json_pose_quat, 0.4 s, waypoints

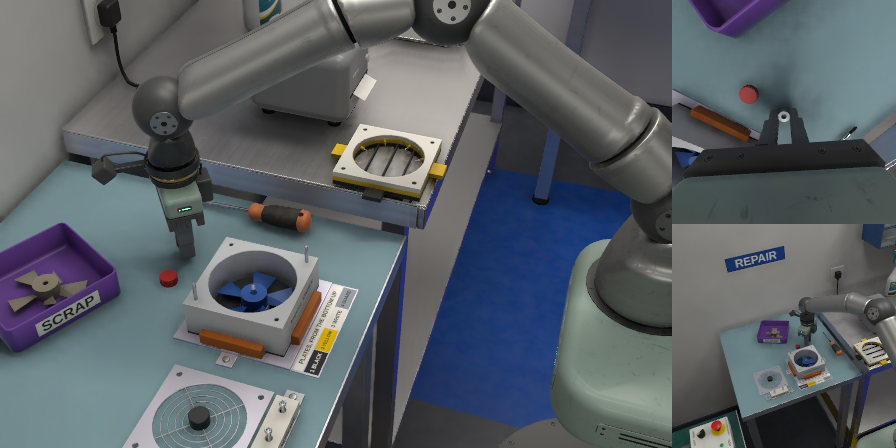R 663 152 821, 0 0 -100, 62 -78 0, 15. Base. Camera 191 894 1586, 24 -72 -65, -95 -32 0
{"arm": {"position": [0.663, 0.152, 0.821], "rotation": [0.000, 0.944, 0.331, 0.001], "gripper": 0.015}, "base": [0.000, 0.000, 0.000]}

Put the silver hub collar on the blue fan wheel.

{"arm": {"position": [0.657, 0.155, 0.894], "rotation": [0.000, 0.938, 0.347, 0.002], "gripper": 0.000}}
